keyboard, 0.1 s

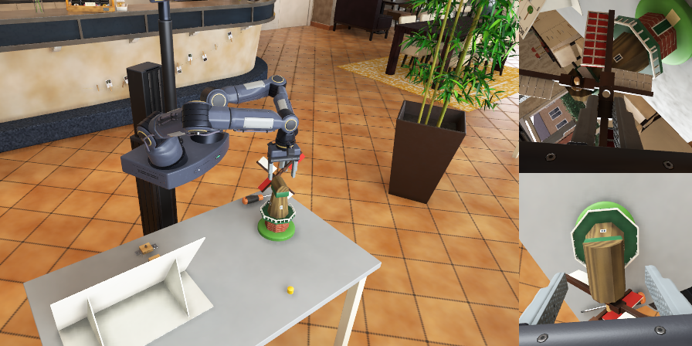R 124 750 1218, 0 100 0, -97 0 -26, 80. L 143 802 1367, -15 39 -91, 61 76 23, 15. Base. Camera 1018, 3 52 85, 100 -5 0

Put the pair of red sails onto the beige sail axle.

L> r1 s11 i1 e2 x14
